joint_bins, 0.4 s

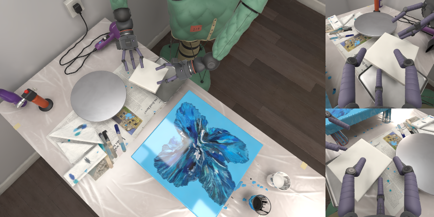R joints 54 7 39 115 118 45 -36, 428 -396 126, 82 13 -56, 42 -80 43, 72. L joints -21 46 44 67 87 40 62, 494 -275 131, 1 -90 -44, -87 -23 43, 72. Torso joints 221. Camera 926 -312 926, -33 4 -94, 9 100 1

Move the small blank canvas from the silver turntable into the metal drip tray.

118 126 160 133 170 151 90 175 148 126 131 136 109 138 118 175 128
